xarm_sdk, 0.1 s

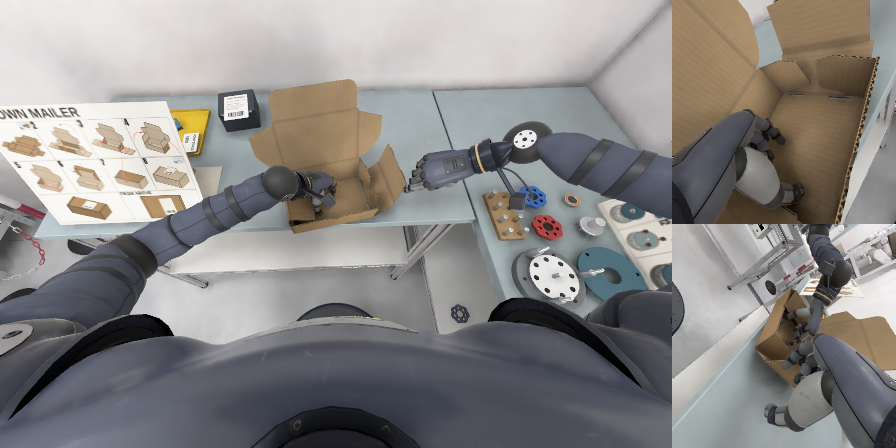R 441 -229 957, 30 16 -94, -16 98 11, 33, tips 15 14 124, 15 80 126, 6 44 74, -10 40 66, -21 39 59. L 466 11 867, -6 -11 -99, -85 52 0, 37, tips 15 -11 124, 15 -82 126, 6 -43 74, -10 -40 66, -21 -39 59. Base. Head -2 64. Camera 110 -3 1450, 44 -2 -90, -4 -100 0
right.set_servo_cartesian([440.6, -229.1, 957.1, 173.2, 18.6, -173.1])
right.set_gripper_position(294)
right.move_thumb(15.4, 13.6, 124.2)
right.move_index(15.1, 80.1, 125.6)
right.move_middle(6.4, 43.6, 74.2)
right.move_ring(-10.1, 39.9, 66.4)
right.move_little(-21.1, 39.5, 59.1)
left.set_servo_cartesian([465.7, 10.5, 867.1, -179.8, -7.1, -121.7])
left.set_gripper_position(325)
left.move_thumb(15.3, -11.0, 124.2)
left.move_index(14.9, -82.3, 125.6)
left.move_middle(6.2, -43.2, 74.1)
left.move_ring(-10.2, -40.0, 65.9)
left.move_little(-21.3, -38.9, 59.3)
base.move(0.0, 0.0, 0.0)
head.move(-2.4, 64.1)

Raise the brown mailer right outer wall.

right.set_servo_cartesian([442.2, -229.2, 956.3, 173.2, 18.6, -173.2])
right.set_gripper_position(296)
right.move_thumb(15.1, 13.1, 124.2)
right.move_index(15.0, 80.7, 125.3)
right.move_middle(6.4, 43.6, 74.1)
right.move_ring(-10.2, 40.4, 66.7)
right.move_little(-20.9, 39.5, 59.2)
left.set_servo_cartesian([461.9, 12.7, 852.1, -180.1, -7.5, -121.5])
left.set_gripper_position(179)
left.move_thumb(18.3, -13.9, 125.2)
left.move_index(15.9, -76.2, 125.6)
left.move_middle(6.2, -43.3, 73.4)
left.move_ring(-10.2, -40.0, 66.6)
left.move_little(-21.0, -39.7, 59.1)
